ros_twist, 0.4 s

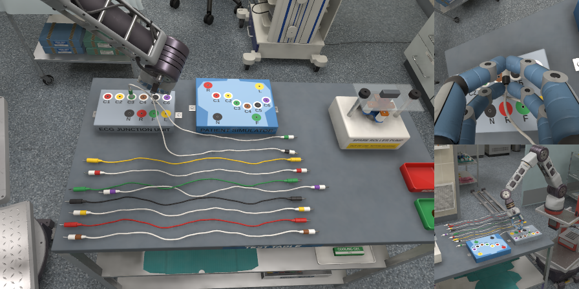R 810 64 118, -2 58 -82, 81 -47 -35, 0, tips 18 -6 146, 18 5 146, -18 8 147, -18 -9 147. Base. Camera 705 -570 767, 25 49 -84, 93 -35 8

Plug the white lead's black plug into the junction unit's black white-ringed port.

twist: {linear: {x: -0.005, y: 0.014, z: 0.012}, angular: {x: -0.54, y: -0.07, z: 0.48}}
gripper: {position: 0.000}
thumb: {thumb_x: 0.000, thumb_y: 0.000, thumb_z: 0.000}
index: {index_x: 0.000, index_y: 0.000, index_z: 0.000}
middle: {middle_x: 0.000, middle_y: 0.000, middle_z: 0.000}
ring: {ring_x: 0.000, ring_y: 0.000, ring_z: 0.000}
cmd_vel: {linear: {x: 0.000, y: 0.000}, angular: {z: 0.000}}
